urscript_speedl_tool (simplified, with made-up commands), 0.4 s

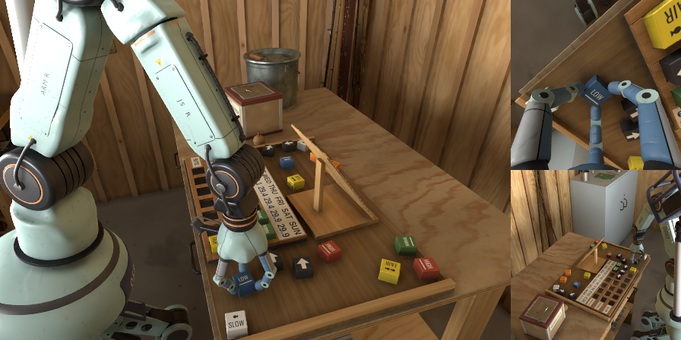R -43 546 467, 0 100 1, 77 0 63, 41, tips 0 -28 147, 25 15 147, -24 14 147. Base. Camera 586, -2 53 85, 100 4 0

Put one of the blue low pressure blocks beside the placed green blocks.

speedl(in_tool([0.000, 0.000, -0.025, 0.00, 0.00, 0.00]), a=5)
rq_move(210)
set_thumb([0.000, 0.005, -0.003])
set_index([-0.009, -0.005, -0.004])
set_middle([0.009, -0.006, -0.004])
set_base([0.000, 0.000, 0.000])
